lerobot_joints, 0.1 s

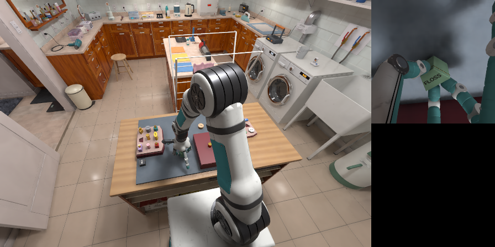R joints -15 29 126 0 26 79, 459 111 55, 0 0 -100, 45 -89 0, 23, tips 0 -20 146, 103 -33 138, 10 17 145, -10 17 145, -104 -34 136. Torso joints 756. Base. Camera 19 173 839, 64 -13 -76, -19 -98 0
{"j1.pos": -15.4, "j2.pos": 28.6, "j3.pos": 125.7, "j4.pos": -0.1, "j5.pos": 25.9, "j6.pos": 78.8, "grip.pos": 15, "thumb_x.pos": 0.0, "thumb_y.pos": -20.1, "thumb_z.pos": 145.9, "index_x.pos": 102.6, "index_y.pos": -33.2, "index_z.pos": 137.9, "middle_x.pos": 10.4, "middle_y.pos": 16.5, "middle_z.pos": 145.3, "ring_x.pos": -10.1, "ring_y.pos": 16.6, "ring_z.pos": 145.2, "little_x.pos": -104.1, "little_y.pos": -33.8, "little_z.pos": 136.3, "t1.pos": 756.0, "forward.pos": 0.0, "left.pos": 0.0, "turn_left.pos": 0.0}

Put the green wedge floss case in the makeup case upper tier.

{"j1.pos": -15.4, "j2.pos": 28.6, "j3.pos": 125.7, "j4.pos": -0.1, "j5.pos": 25.9, "j6.pos": 78.8, "grip.pos": 5, "thumb_x.pos": 0.0, "thumb_y.pos": -5.0, "thumb_z.pos": 137.4, "index_x.pos": 96.6, "index_y.pos": -31.2, "index_z.pos": 141.9, "middle_x.pos": 5.1, "middle_y.pos": 5.5, "middle_z.pos": 139.5, "ring_x.pos": -6.0, "ring_y.pos": 5.5, "ring_z.pos": 140.1, "little_x.pos": -98.1, "little_y.pos": -31.8, "little_z.pos": 140.3, "t1.pos": 756.0, "forward.pos": 0.0, "left.pos": 0.2, "turn_left.pos": 0.0}
